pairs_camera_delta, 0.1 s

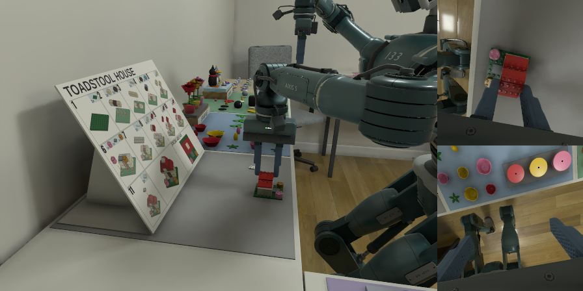R 265 -286 1087, -1 94 35, 20 -34 92, 110. L 110 56 757, -2 94 33, -98 -9 20, 31. Base. Camera 363, 1 -94 -35

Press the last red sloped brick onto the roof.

R: position x=-1 y=+0 z=+0 | L: position x=-1 y=+3 z=+1 rotation rx=+0.2 ry=-0.1 rz=+0.3 grip=-30 | base forward=+0 left=+0 turn_left=+0.0
